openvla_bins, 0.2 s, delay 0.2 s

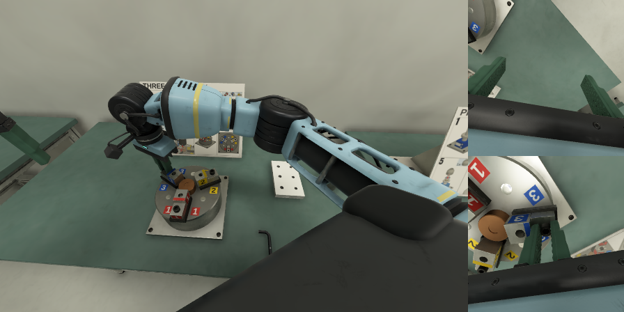R -211 36 481, 0 69 72, -89 -33 31, 15. L -401 20 261, 0 70 71, -90 31 -30, 110. Base. Head -26 46. Camera 505, 0 -70 -72

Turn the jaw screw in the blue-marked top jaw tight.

128 128 128 127 192 194 0 128 128 128 128 128 128 255 128 128 128 128 128
